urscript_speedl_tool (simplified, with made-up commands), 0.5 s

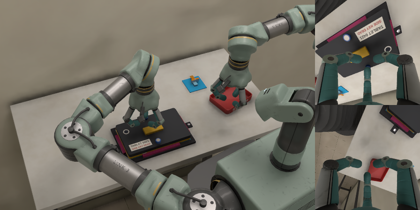R 246 959 957, 0 100 0, -39 0 92, 30, tips 0 -23 133, 20 11 132, -20 11 132. L -29 1013 907, 0 100 1, -90 0 -43, 30, tips 0 23 132, 20 -12 132, -20 -11 132. Base. Camera 1081, 1 72 70, 100 -1 0

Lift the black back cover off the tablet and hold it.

right: speedl(in_tool([0.000, 0.000, 0.000, 0.00, 0.00, 0.00]), a=5)
right: rq_move(201)
right: set_thumb([0.000, 0.000, 0.000])
right: set_index([0.000, 0.000, 0.000])
right: set_middle([0.000, 0.000, 0.000])
left: speedl(in_tool([0.014, 0.008, -0.004, 0.01, 0.01, 0.05]), a=5)
left: rq_move(201)
left: set_thumb([0.000, 0.000, 0.000])
left: set_index([0.000, 0.000, 0.000])
left: set_middle([0.000, 0.000, 0.000])
set_base([0.000, 0.000, 0.000])
